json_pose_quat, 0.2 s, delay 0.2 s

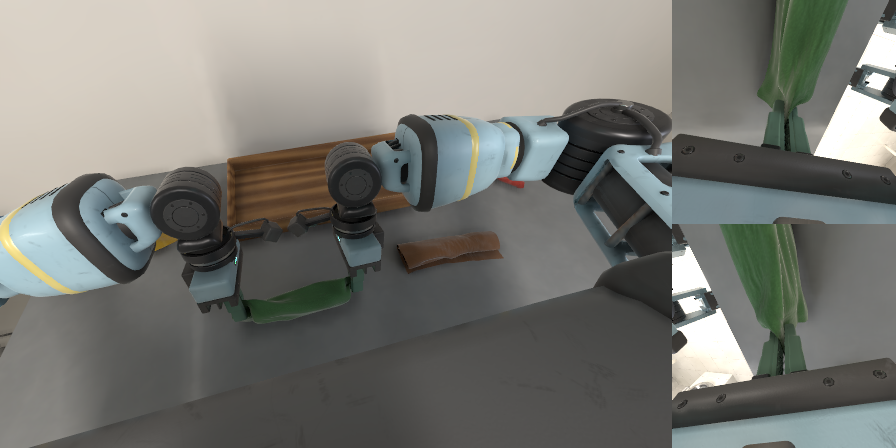R 345 -103 78, -31 0 -95, 95 1 -31, 4. L 344 101 79, -31 0 -95, -95 0 31, 3. Base. Head -14 52. Camera 160 -19 500, 60 -15 -78, -25 -97 0
{"right": {"position": [0.345, -0.103, 0.078], "rotation": [0.113, -0.696, -0.701, 0.109], "gripper": 0.004}, "left": {"position": [0.344, 0.101, 0.079], "rotation": [0.109, 0.698, -0.699, -0.111], "gripper": 0.003}, "base": [0.000, 0.000, 0.000], "head": [-0.250, 0.901]}

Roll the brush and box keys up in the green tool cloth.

{"right": {"position": [0.307, -0.103, 0.081], "rotation": [0.154, -0.688, -0.694, 0.148]}, "left": {"position": [0.305, 0.101, 0.081], "rotation": [0.152, 0.690, -0.691, -0.152]}}
